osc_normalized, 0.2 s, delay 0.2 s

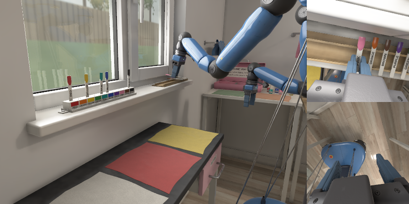R 333 -248 845, 1 5 -100, 6 -100 -5, 87. L 654 105 1026, 26 8 -96, 29 -96 0, 11. Base. Camera -218 1093 1163, 71 -66 -23, -68 -73 0

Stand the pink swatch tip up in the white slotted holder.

[0.000, 0.000, 0.000, 0.000, 0.000, 0.000, -0.85, -0.139, 0.096, 0.075, 0.060, -0.195, -0.001, 0.81, 0.000, 0.000, 0.000]
